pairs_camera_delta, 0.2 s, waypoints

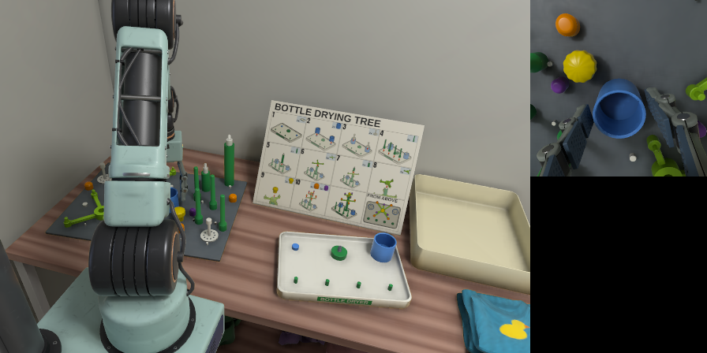R -267 48 1125, -5 82 57, -99 5 -16, 66. Base. Camera 747, 5 -82 -57

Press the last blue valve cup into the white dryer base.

position x=+0 y=+0 z=+0 | base forward=+0 left=+0 turn_left=+0.0
